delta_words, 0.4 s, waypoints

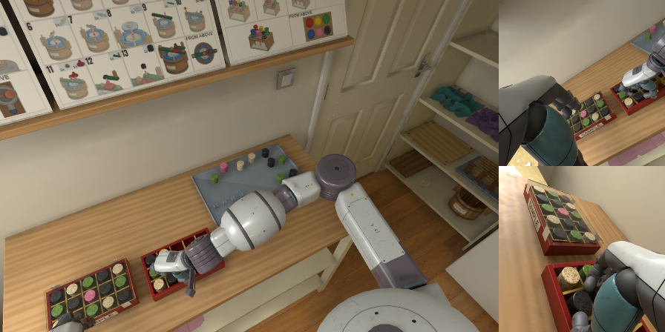R -242 984 365, -5 100 1, -96 -5 29, 22, tips 24 28 133, 25 87 135, 9 55 81. L -308 693 92, 1 100 1, 48 0 -88, 119, tips 21 14 152, 30 -130 154, 6 -130 154. Base. Camera 1024, 1 75 66, 100 -1 0

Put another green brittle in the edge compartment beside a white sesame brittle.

R right 7 up 29 away 28 tipaway 0 open 6t500495501i499506500m500499511 L right 0 tipnear 1 tipleft 1 B500500500
